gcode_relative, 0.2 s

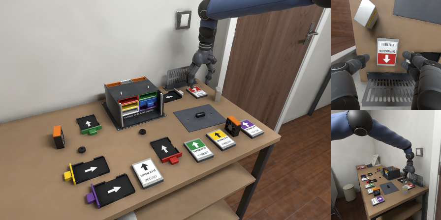R 973 -421 867, 1 3 -100, 2 100 3, 85, tips 0 -55 176, 15 53 178, -15 53 178. Base. Camera 187 274 1388, 70 -44 -56, -51 -86 4

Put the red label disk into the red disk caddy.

G91 G1 X0.3 Y0.0 Z-22.3 A0.0 B0.0 C0.0 S85.1
